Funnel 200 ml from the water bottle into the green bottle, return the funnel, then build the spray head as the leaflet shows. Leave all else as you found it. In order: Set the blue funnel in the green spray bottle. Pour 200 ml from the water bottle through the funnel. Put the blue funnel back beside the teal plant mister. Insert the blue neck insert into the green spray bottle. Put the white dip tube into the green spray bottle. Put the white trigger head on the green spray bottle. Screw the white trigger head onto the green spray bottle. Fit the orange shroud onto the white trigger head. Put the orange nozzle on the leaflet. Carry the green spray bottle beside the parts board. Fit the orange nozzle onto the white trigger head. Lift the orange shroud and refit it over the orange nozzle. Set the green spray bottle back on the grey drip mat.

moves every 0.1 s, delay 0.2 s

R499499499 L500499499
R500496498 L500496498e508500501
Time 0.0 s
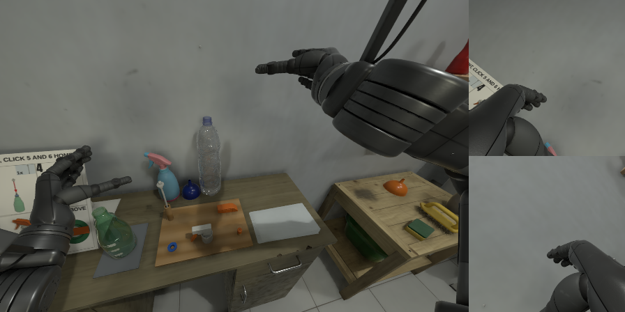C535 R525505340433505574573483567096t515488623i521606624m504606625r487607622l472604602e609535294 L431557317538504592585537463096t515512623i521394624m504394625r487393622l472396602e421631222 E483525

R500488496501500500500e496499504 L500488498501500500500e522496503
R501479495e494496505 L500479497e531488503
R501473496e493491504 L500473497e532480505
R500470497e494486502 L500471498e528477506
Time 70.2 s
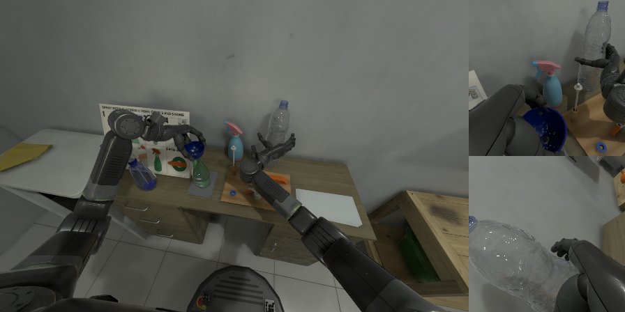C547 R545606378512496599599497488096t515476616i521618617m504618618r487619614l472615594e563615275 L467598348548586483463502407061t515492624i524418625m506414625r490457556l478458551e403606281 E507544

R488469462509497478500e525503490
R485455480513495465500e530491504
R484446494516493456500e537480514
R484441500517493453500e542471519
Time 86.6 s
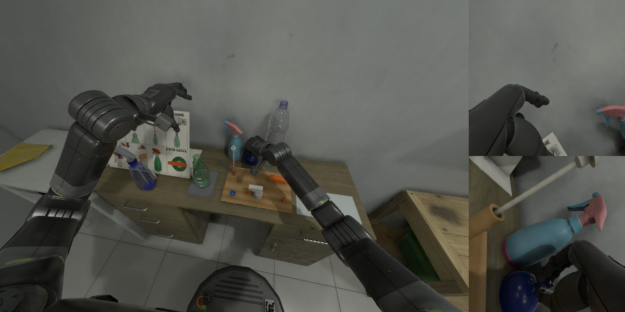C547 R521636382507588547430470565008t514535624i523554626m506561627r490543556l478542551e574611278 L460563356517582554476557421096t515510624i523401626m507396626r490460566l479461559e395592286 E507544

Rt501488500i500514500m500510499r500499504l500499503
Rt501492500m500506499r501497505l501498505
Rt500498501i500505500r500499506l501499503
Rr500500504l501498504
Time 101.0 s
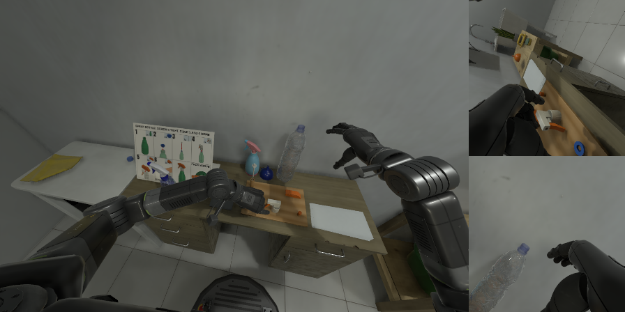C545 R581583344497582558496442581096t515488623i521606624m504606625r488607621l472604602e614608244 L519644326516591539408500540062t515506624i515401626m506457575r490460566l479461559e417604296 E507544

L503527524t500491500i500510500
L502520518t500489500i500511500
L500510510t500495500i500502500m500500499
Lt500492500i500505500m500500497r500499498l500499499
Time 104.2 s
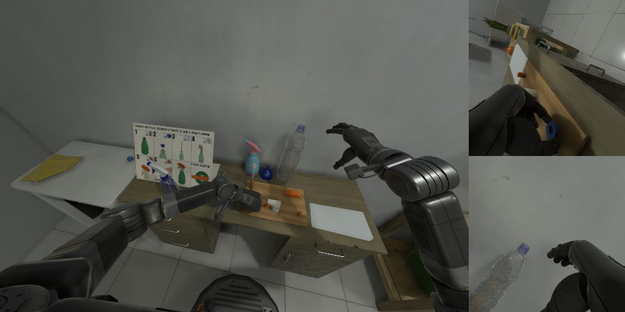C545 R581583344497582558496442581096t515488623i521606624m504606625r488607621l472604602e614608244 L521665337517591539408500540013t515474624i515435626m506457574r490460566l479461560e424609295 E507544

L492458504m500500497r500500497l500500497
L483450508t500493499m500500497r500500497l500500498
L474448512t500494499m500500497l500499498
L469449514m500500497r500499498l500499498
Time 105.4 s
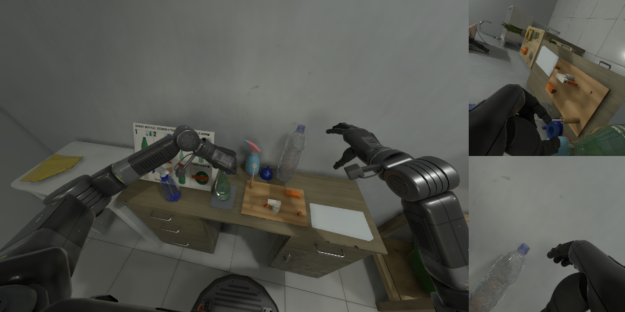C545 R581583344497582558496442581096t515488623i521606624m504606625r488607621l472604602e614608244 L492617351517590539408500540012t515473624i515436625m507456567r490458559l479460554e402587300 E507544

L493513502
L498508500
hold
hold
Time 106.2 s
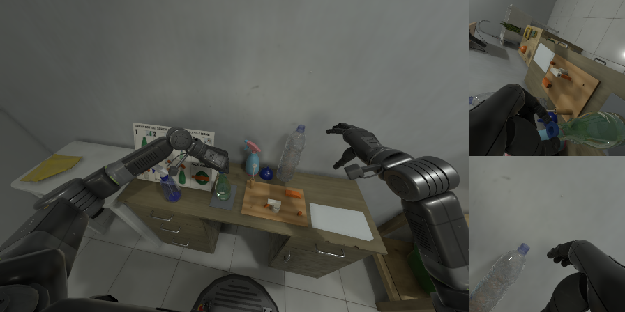C545 R581583344497582558496442581096t515488623i521606624m504606625r488607621l472604602e614608244 L488621353517591539408500540012t515473624i515436625m507456567r490458559l479460554e400587298 E507544

L498501500503500497500
L499502500503500497500
L499502501502500498500
L500504500502500499500
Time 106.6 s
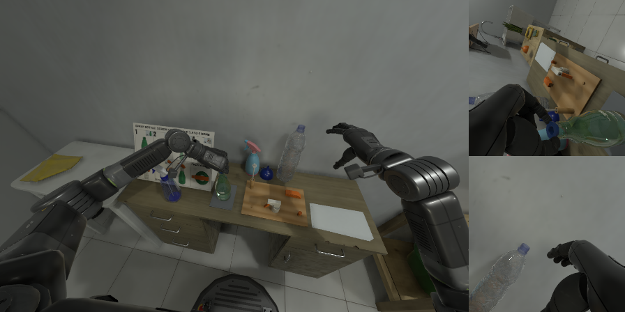C545 R581583344497582558496442581096t515488623i521606624m504606625r488607621l472604602e614608244 L487621353520588542408502540012t515473624i515436625m507456567r490458559l479460554e399589296 E507544

L500504500
L500504499
L499504500
L499504499
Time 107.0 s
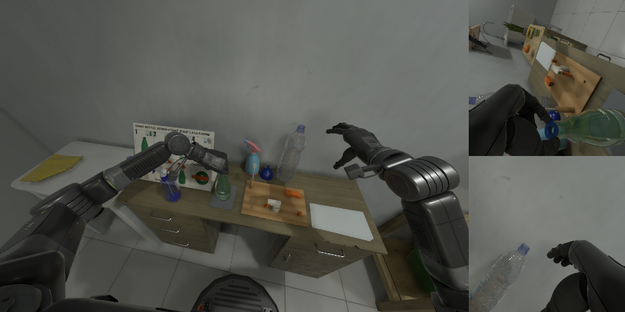C545 R581583344497582558496442581096t515488623i521606624m504606625r488607621l472604602e614608244 L487623353521588544408502540012t515473624i515436625m507456567r490458559l479460554e399590295 E507544

L500503500
L500499500
hold
hold
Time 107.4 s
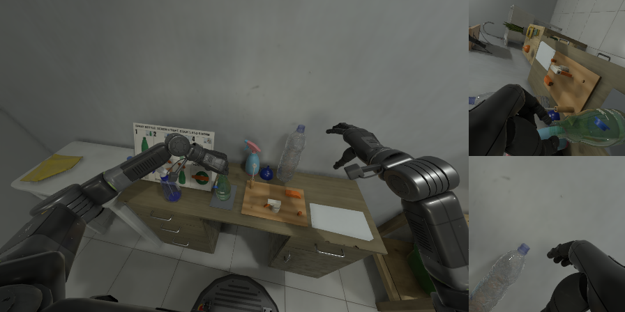C545 R581583344497582558496442581096t515488623i521606624m504606625r488607621l472604602e614608244 L487624354521588544408502540009t515471624i516438625m507456566r490458559l479460554e399590295 E507544

hold
hold
hold
hold
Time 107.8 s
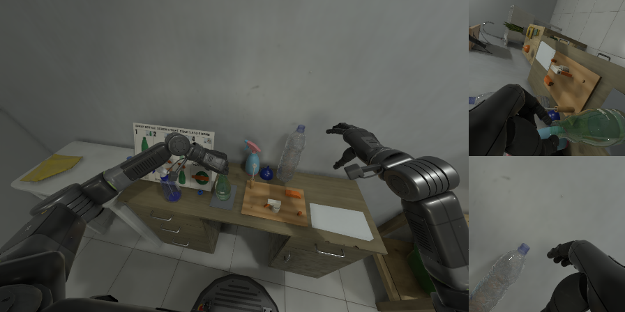C545 R581583344497582558496442581096t515488623i521606624m504606625r488607621l472604602e614608244 L487623354521588544408502540008t515470624i516439624m507456566r490458559l479460554e399590295 E507544

hold
hold
Lt501500500i500500501m500500501r500500501l500500501
Lt500506501i499493501m500500505r500502503l500500502
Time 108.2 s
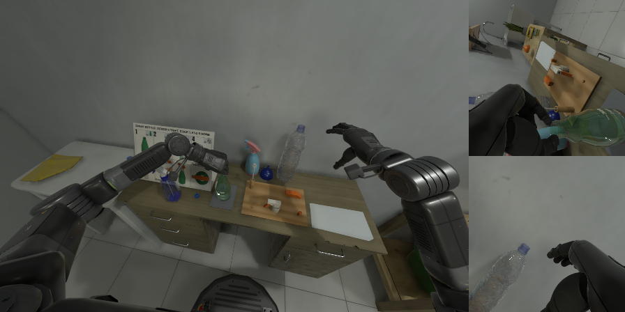C545 R581583344497582558496442581096t515488623i521606624m504606625r488607621l472604602e614608244 L487623354521588544408502540008t515470624i516439624m507456566r490458559l479460554e399590295 E507544

Lt500510501i499488501m500500504r500502504
Lt500509501i499489500r500502504l500500502
Lt500506500i500493500m500500502r500500502
Lt500502500i500498500r500500502l500500502
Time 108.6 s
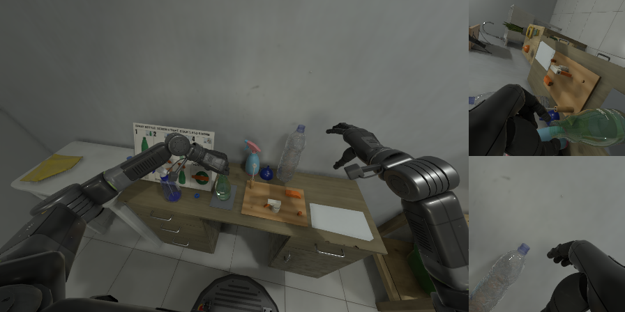C545 R581583344497582558496442582096t515488623i521606624m504606625r488607621l472604602e614608244 L487624353520588544408502540021t515479625i515428626m507456570r490461563l478460556e399590295 E507544

Lm500500504
L499498499r500499502
L496491496500498499500l501501502
L491485491500496500500
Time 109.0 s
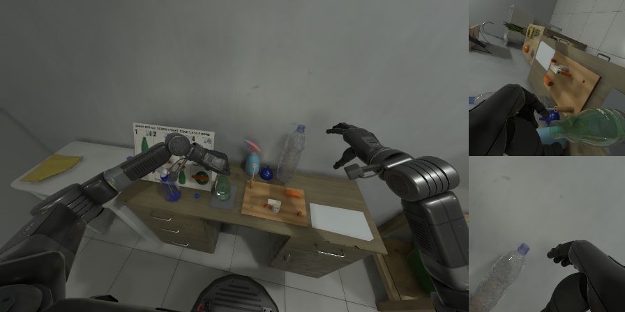C545 R581583344497582558496442581096t515488623i521606624m504606625r488607621l472604602e614608244 L487624353521588544408502540025t515481625i515426626m507457574r490460565l478460558e399590295 E507544

L481495482501493500500
L472514475501490500500
L466530473500486500500
L464535477501484500500
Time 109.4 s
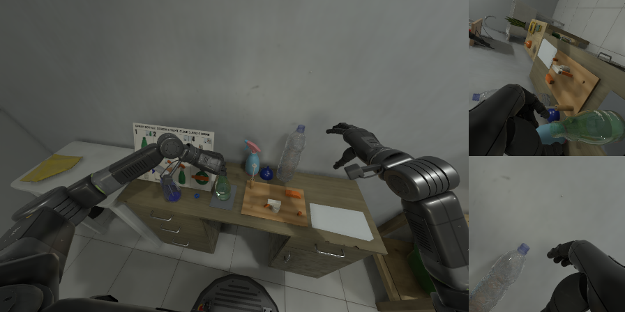C545 R581583344497582558496442582096t515488623i521606624m504606625r488607621l472604602e614608244 L482622349517587546406502533025t515481625i515426626m507457575r490460566l479461560e394588292 E507544

L465540488501481500500
L468543501501478501500
L473543512501477501500
L478539518501479501500
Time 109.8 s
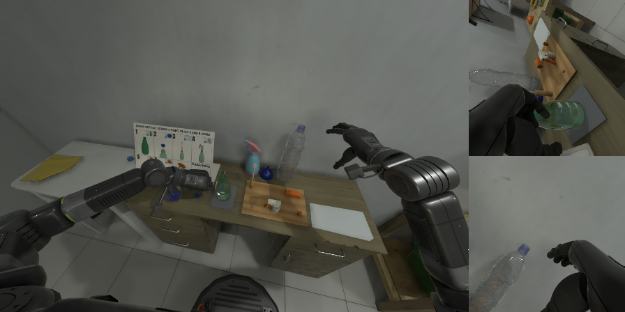C544 R581583344497582558496442581096t515488623i521606624m504606625r488607621l472604602e614608244 L466639343503587550400501505025t515481625i515426626m507457575r490460566l479461560e381589275 E507544

L481534520501481500500
L484529518501484500500
L488522514501487501500
L491517510501490501500
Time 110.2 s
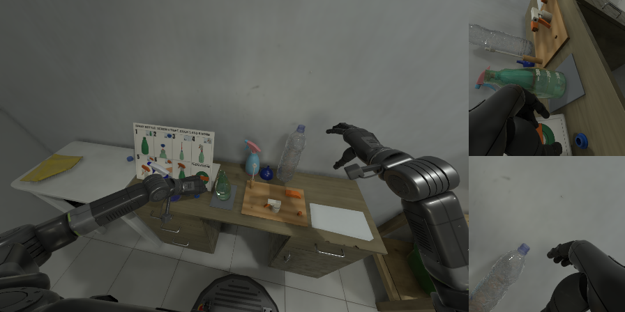C545 R581583344497582558496442581096t515488623i521606624m504606625r488607621l472604602e614608244 L457654350490586549402501478025t515481625i515426626m507457575r490460566l479461560e383596270 E507544

L495509506
hold
hold
hold
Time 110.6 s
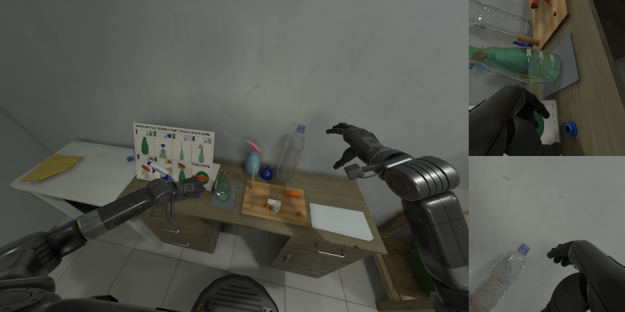C545 R581583344497582558496442581096t515488623i521606624m504606625r488607621l472604602e614608244 L455658353485586549405501469025t515481625i515426626m507457575r490460566l479461560e386599269 E507544

L500499500
hold
L500499501
hold
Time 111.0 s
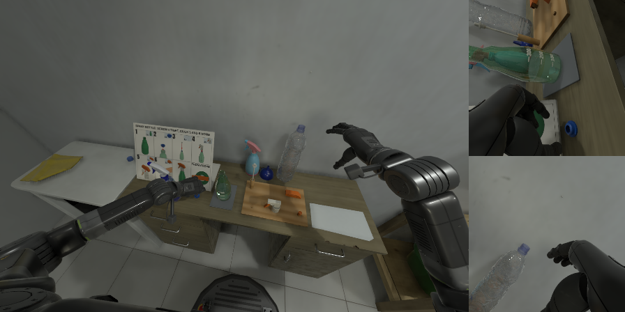C545 R581583344497582558496442581096t515488623i521606624m504606625r488607621l472604602e614608244 L455658353485586549405501470025t515481625i515426626m507457575r490460566l479461560e386599269 E507544

hold
hold
L501505500500499499500t500498500i500502500
L501511500
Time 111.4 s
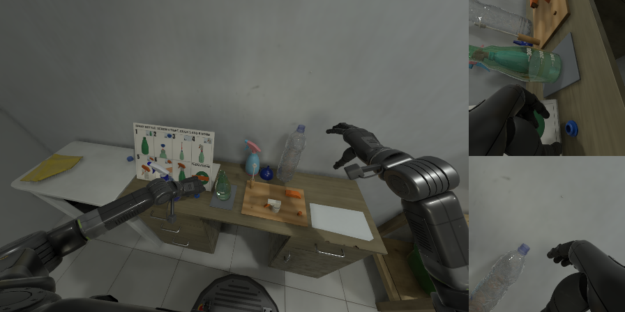C545 R581583344497582558496442581096t515488623i521606624m504606625r488607621l472604602e614608244 L455658353485586549405501470025t515481625i515426626m507457575r490460566l479461560e386599270 E507544

L501515499501500499500
L500515499501500499500
L500514499
L500511500500500499500
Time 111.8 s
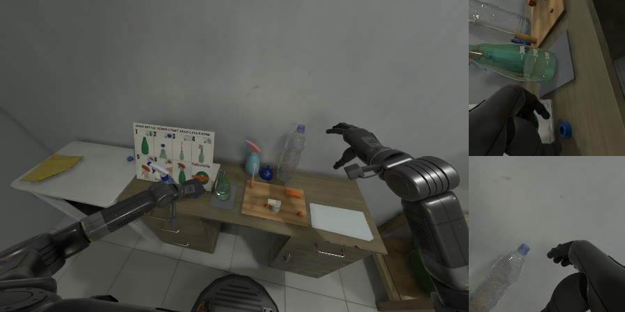C545 R581583344497582558496442581096t515488623i521606624m504606625r488607621l472604602e614608244 L455664353486586550405502469022t515479625i515427626m507457575r490460566l479461560e387602269 E507544

L500508500
L500506500
hold
hold
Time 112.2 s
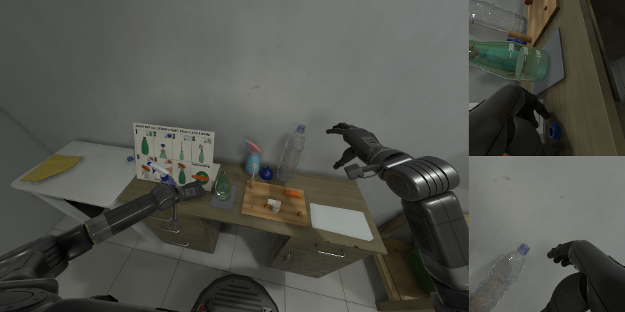C545 R581583344497582558496442581096t515488623i521606624m504606625r488607621l472604602e614608244 L455667353487586550405503469022t514479625i515427626m507457575r490460566l479461560e388603269 E507544

Lt502500500
Lt503500500
hold
L500502500500500501500t502495500i500506500
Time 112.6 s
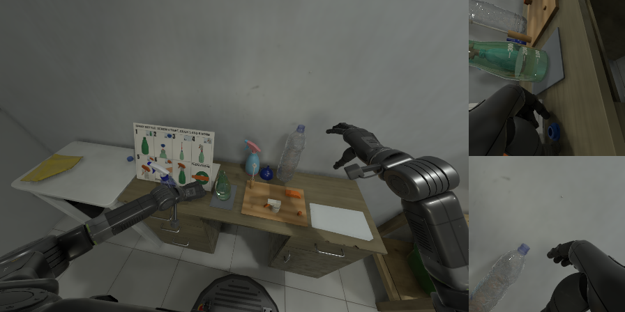C544 R581583344497582558496442581096t515488623i521606624m504606625r488607621l472604602e614608244 L455667353486586550405503469022t513479624i515427626m507457575r490460566l479461560e388603269 E507544

L500501500499500502500
L500500500i500507500
L500500500499500501500t502495500i501507500
L499500499t501496500i501507500
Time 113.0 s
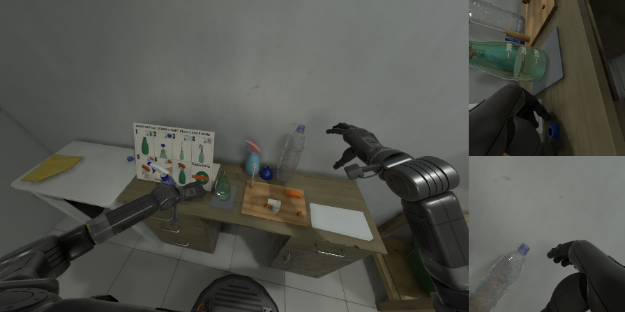C545 R581583344497582558496442581096t515488623i521606624m504606625r488607621l472604602e614608244 L455667353485586549405501469016t514475624i515432626m507457575r490460566l479461560e389603269 E507544

Lt501495500i501508499
Lt500496500i501508499
Lt500496500i501508499
Lt500498499i500503499
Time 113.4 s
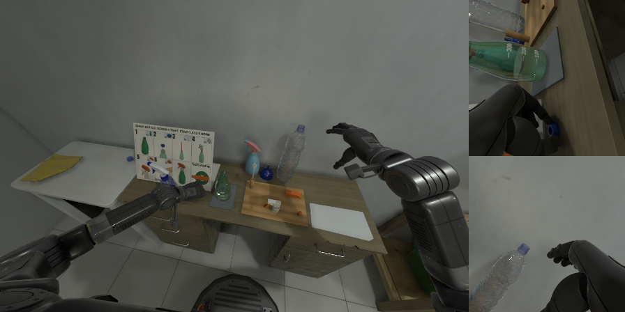C545 R581583344497582558496442581096t515488623i521606624m504606625r488607621l472604602e614608244 L455667353484586549405501469008t515471625i515439626m507457575r490460566l479461560e389603269 E507544

Lt501494498i501507497m500500498r500500498l500500498
Lt501492498i501508497m500500497r500500497
Lt501492498m500500497l500500497
L500498500m500500497r500500497
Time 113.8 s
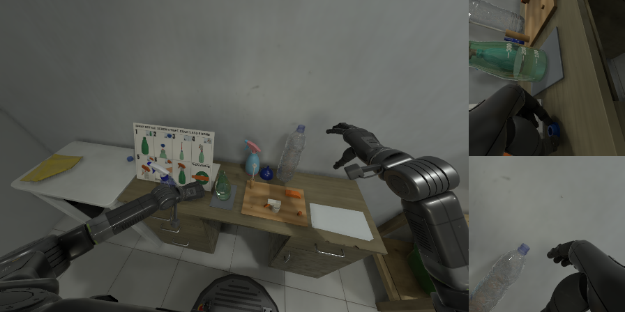C545 R581583344497582558496442581096t515488623i521606624m504606625r488607621l472604602e614608244 L455667353484586549405500469007t515470624i516441625m507456573r491460565l479461558e389603269 E507544

L500495500m500500497r499500497l501499498
L500492501t501494499i501506499m500500497l501499498
L500489501t501496499i501504499m500500497r500500497l500499498
L500488500i500502500r500499498
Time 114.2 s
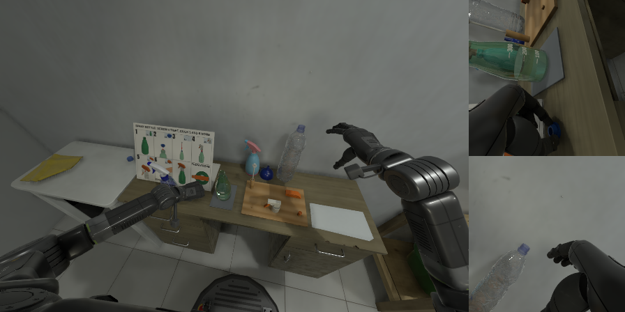C545 R581583344497582558496442581096t515488623i521606624m504606625r488607621l472604602e614608244 L455666353484586549405500469002t515467624i516444625m507456569r490460561l479460555e388603269 E507544

L500487499t500499500i500501500r500499499
L500489500t499502501i499498501m499500507r500500506l500501505
L500492500t499499501i500502501
L500496500t499497501
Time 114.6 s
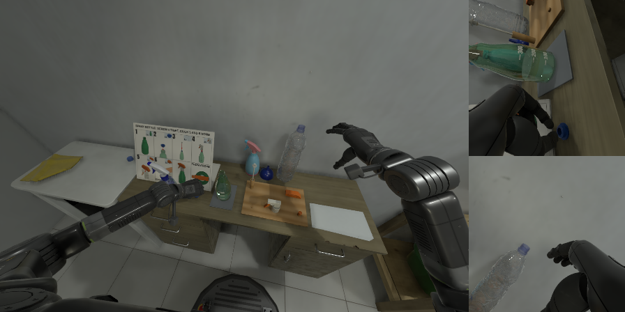C545 R581583344497582558496442581096t515488623i521606624m504606625r488607621l472604602e614608244 L455661353484586549405500469000t515466623i516446625m507457569r490459561l479460555e387601269 E507544

Li501505500m500500501
Lt500498500i500501500
Lt501505500i499490500
Lt500512500i498483500
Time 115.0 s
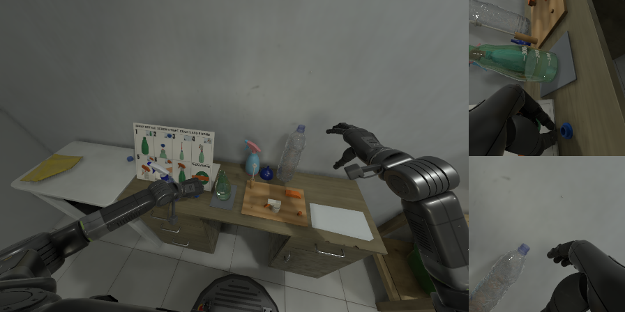C545 R581583344497582558496442581096t515488623i521606624m504606625r488607621l472604602e614608244 L455660353484586549405500469000t515463624i517448626m506456574r490459566l478461559e387601269 E507544

Li499485499
hold
Lt500502500
hold
